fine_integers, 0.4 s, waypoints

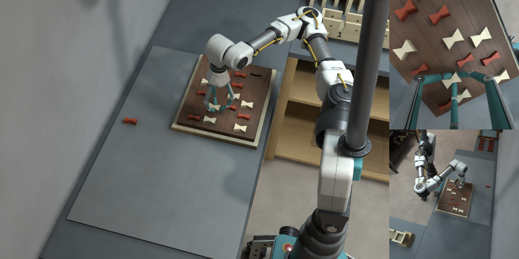R 478 -298 865, -2 0 -100, -48 88 0, 17, tips 0 -13 199, 14 9 199, -13 8 199. Base. Camera 253 930 2259, 15 -61 -78, -96 -27 2
47840,-29837,86514,7774,-30268,2,1680,0,-1268,19920,1425,857,19891,-1279,800,19899,0,0,0

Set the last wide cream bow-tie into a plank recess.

47884,-29844,86296,7785,-30253,5,1910,0,-1424,19958,1562,927,19906,-1335,804,19951,5,20,2
